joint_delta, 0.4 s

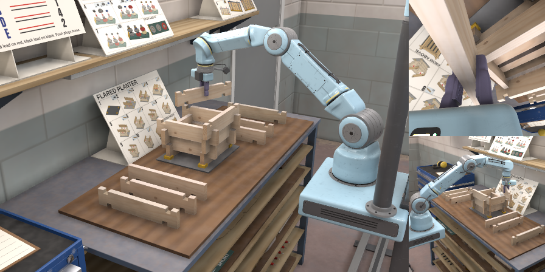R joints 15 49 12 58 -36 89 -95, 700 -110 224, -1 0 -100, -90 44 1, 16. Torso joints 579. Base. Camera -176 1486 795, 45 -81 -39, -88 -48 0

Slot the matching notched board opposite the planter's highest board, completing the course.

R412546521395448577380484 B500500500
